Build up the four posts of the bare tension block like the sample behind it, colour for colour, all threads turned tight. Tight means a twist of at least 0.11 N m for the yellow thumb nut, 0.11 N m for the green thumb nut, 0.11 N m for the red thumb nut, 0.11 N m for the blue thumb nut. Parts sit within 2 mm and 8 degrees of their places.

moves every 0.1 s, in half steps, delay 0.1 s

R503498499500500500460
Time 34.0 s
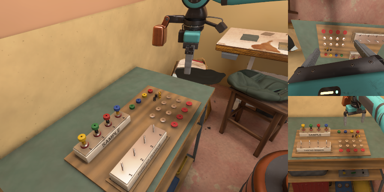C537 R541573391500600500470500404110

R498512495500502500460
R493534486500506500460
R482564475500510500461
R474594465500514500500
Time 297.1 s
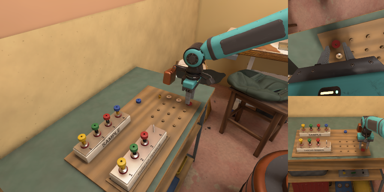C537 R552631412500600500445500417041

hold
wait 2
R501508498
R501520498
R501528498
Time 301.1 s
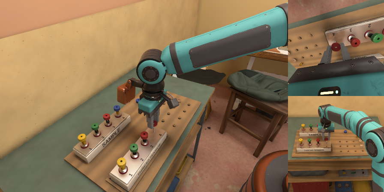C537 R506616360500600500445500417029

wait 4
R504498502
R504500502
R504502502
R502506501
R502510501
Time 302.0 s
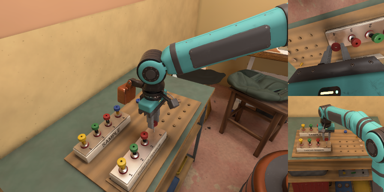C537 R507616361500600500445500417029

R500512500
R502514501
R502514501
R502514501
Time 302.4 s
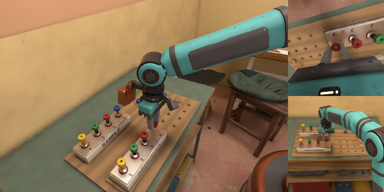C537 R507618361500600500445500417029

R502514501
R500512500
R503514499
R503512499
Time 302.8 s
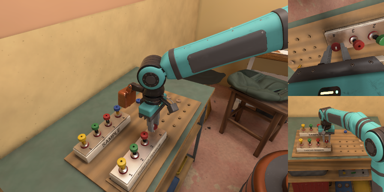C537 R507621361500600500445500417029

R503514499
R502512501
R502514501
R502512501
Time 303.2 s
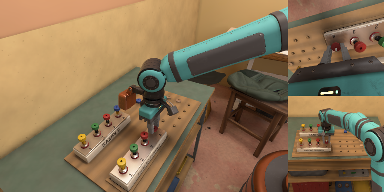C537 R507624361500600500445500417029

R502512501
R500512500
hold
hold
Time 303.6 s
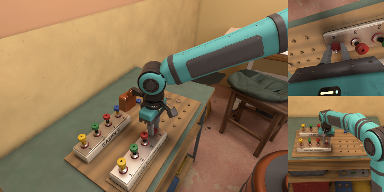C537 R507626361500600500445500417029

R503500499
hold
hold
R502498501500500500512
hold
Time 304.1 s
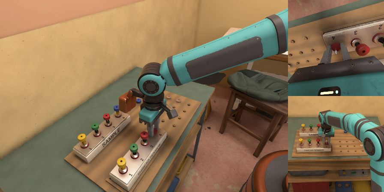C537 R507627361500600500445500417029

R502498501
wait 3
R502470501
R504444502
R506416507
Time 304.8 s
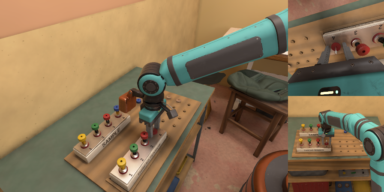C537 R507626361500600500445500417041

R514410519500500500496
R530432548
R548462580
R564494608
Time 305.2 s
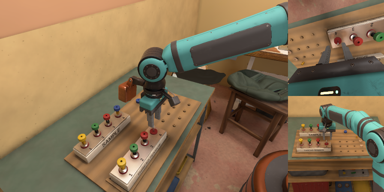C537 R508614363500600500445500417037

R575516624
R577528629
R579534630
R577534629
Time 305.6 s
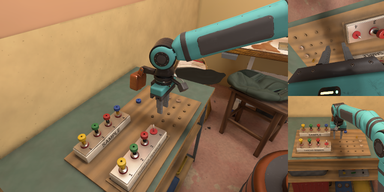C537 R518615381500600499445500417037

R579536630
R577536629
R574538626
R567538612
